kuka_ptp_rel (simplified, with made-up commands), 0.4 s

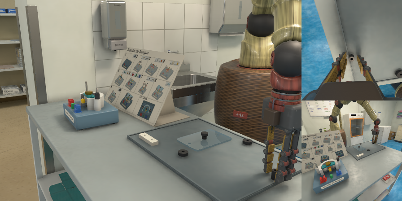R joints -23 37 31 72 0 39 52, 639 256 36, 0 0 -100, -49 -87 0, 36. Torso joints 313. Camera 1337 393 401, -76 -58 -28, -61 79 0

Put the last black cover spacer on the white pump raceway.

GRIP(7.9)
